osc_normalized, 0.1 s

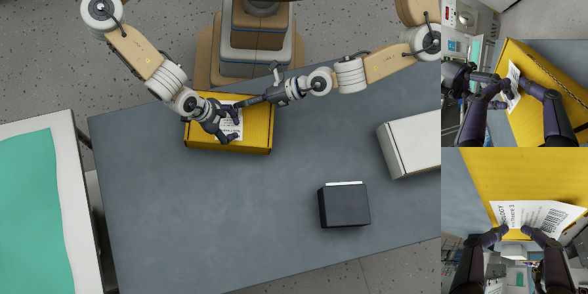R 461 -63 94, 3 56 -83, -100 3 -1, 20, tips 0 -18 145, 0 19 146. L 395 -52 106, 13 -84 -53, -44 43 -79, 12, tips 0 15 146, 0 -14 147. Base. Camera 808 -81 1280, -24 -2 -97, -6 100 0

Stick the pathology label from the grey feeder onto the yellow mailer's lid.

[0.000, 0.000, 0.000, 0.000, 0.000, 0.000, 0.62, 0.000, 0.000, 0.006, 0.000, 0.000, 0.000, 0.000, 0.000, 0.000, 0.000, 0.000, 0.000, 0.80, 0.000, 0.000, 0.000, 0.000, 0.000, 0.000, 0.000, 0.000, 0.000]
